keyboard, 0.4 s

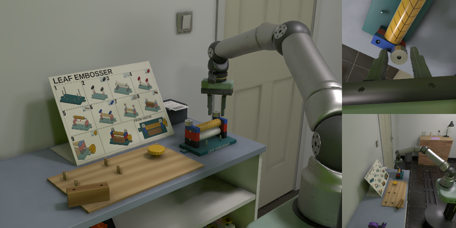R 170 472 1432, 0 100 0, -97 0 25, 36. Base. Camera 576, 0 32 95, 100 0 0

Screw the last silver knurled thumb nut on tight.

> s1 e7 x36
